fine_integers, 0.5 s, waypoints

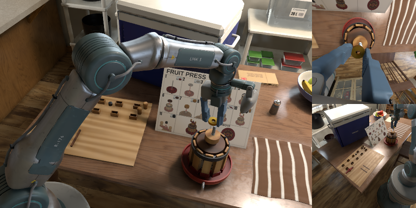R 367 -551 1040, -6 -11 -99, -44 -89 12, 32. Base. Camera -299 -365 1706, 74 4 -67, 7 -100 2
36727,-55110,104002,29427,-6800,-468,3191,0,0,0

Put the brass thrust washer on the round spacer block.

36592,-56352,103114,29164,-7293,-486,0,-13,-7,-1
